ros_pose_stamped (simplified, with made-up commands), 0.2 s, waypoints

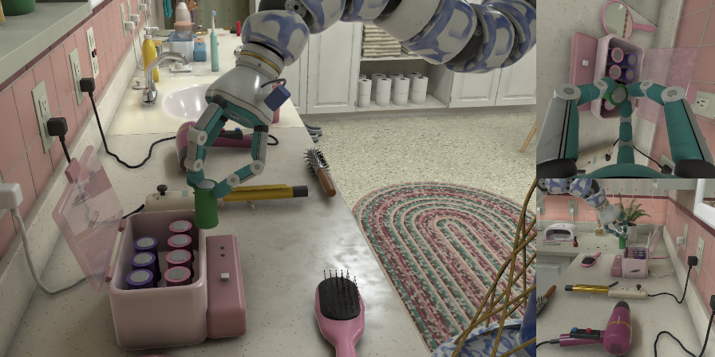R 839 19 178, 59 29 -76, 75 -53 39, 24, tips 0 -24 146, 10 6 142, -21 12 146. Camera 987 580 458, -35 -83 -44, -92 39 0
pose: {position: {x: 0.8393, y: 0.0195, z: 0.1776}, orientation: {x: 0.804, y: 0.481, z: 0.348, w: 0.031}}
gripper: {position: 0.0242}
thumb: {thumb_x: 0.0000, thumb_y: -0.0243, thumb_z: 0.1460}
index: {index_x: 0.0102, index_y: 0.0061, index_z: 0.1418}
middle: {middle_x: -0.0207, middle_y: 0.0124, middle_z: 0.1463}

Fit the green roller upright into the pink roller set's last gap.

pose: {position: {x: 0.8815, y: -0.0192, z: 0.1760}, orientation: {x: 0.794, y: 0.496, z: 0.349, w: 0.038}}
gripper: {position: 0.0085}
thumb: {thumb_x: 0.0000, thumb_y: -0.0150, thumb_z: 0.1423}
index: {index_x: 0.0093, index_y: 0.0056, index_z: 0.1413}
middle: {middle_x: -0.0111, middle_y: 0.0010, middle_z: 0.1407}
